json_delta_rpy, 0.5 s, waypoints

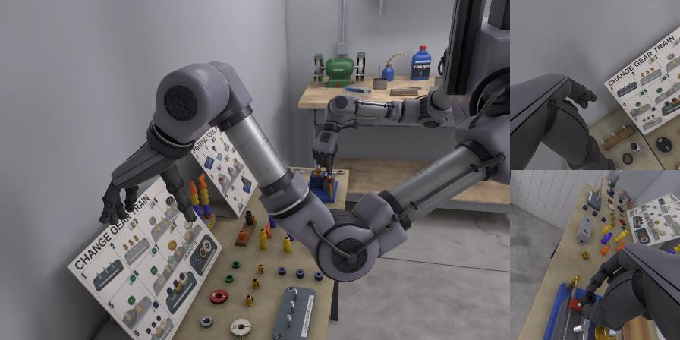R 405 -387 111, 0 0 -100, 26 96 0, 5, tips 14 33 124, 22 60 125, 5 45 63, -12 43 56, -28 40 51. L 593 425 437, 0 0 -100, -100 0 0, 96, tips 15 12 123, 26 -105 124, 5 -106 125, -16 -106 122, -40 -102 103. Base. Camera 272 868 759, 28 -85 -45, -96 -28 -8

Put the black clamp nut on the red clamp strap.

{"right": {"position": {"x": 1.9, "y": 0.6, "z": -4.0}, "rotation": {"roll": -0.1, "pitch": 0.0, "yaw": 0.0}, "grip": 0.00, "thumb": {"thumb_x": 1.9, "thumb_y": 7.9, "thumb_z": -2.3}, "index": {"index_x": -0.5, "index_y": -8.1, "index_z": -2.8}, "middle": {"middle_x": 0.0, "middle_y": 0.1, "middle_z": -0.1}, "ring": {"ring_x": 0.2, "ring_y": -0.8, "ring_z": 1.4}, "little": {"little_x": 0.1, "little_y": 0.1, "little_z": 0.2}}, "left": {"position": {"x": 0.1, "y": -0.1, "z": 0.2}}, "base": {"forward": 0.1, "left": -0.2, "turn_left": 0.0}}
